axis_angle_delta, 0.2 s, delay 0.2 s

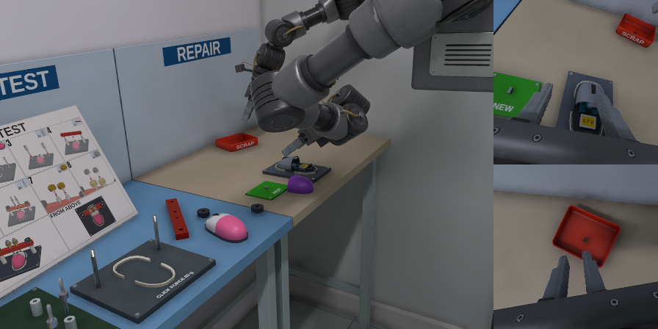R 711 -281 111, 41 10 -91, 23 -97 0, 20. L 466 -81 86, 77 -8 -64, -10 -99 0, 65. Base. Camera 5 1054 474, 45 -83 -33, -89 -46 -5

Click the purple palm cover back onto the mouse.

right position: 0.0 0.0 0.0
left position: -4.5 6.9 -0.5; rotation: 0.14 0.98 -0.11 6.5
base: 0.0 0.0 0.0
